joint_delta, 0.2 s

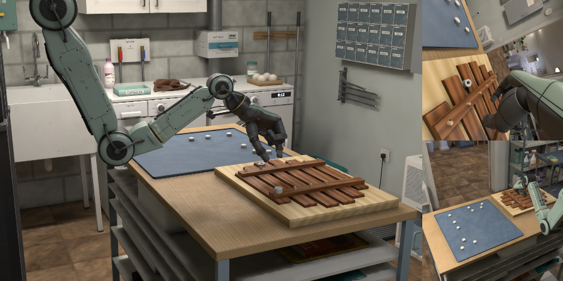R joints 6 15 110 -4 -78 -37, 673 -84 100, 19 -44 -88, 93 36 2, 21, tips 19 28 149, 20 84 150, 8 52 89, -13 48 80. Torso joints 695. Base. Camera 27 -1492 568, 30 92 -27, 95 -31 0

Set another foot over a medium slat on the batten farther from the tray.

R431493491363517598488t500506499i500495499m500500499r500501498 B500500500
